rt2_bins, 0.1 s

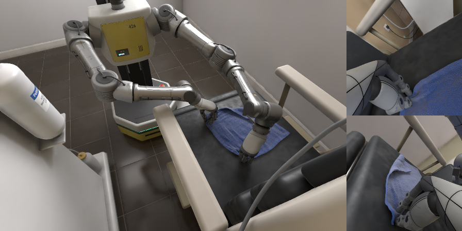R 586 289 560, 23 4 -97, 42 90 14, 3, tips 16 34 136, 25 53 135, 7 53 136, -11 52 132. L 832 345 558, 13 7 -99, -53 85 -1, 1, tips 17 -40 135, 26 -57 136, 7 -57 137, -11 -52 132. Camera 1044 -33 1299, -59 16 -79, 32 94 -5

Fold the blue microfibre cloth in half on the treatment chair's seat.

0 128 128 130 128 128 128 255 128 128 128 128 128 128 128 128 128 128 128 128 128 128 130 128 128 128 255 129 120 123 127 132 126 128 131 127 128 128 128
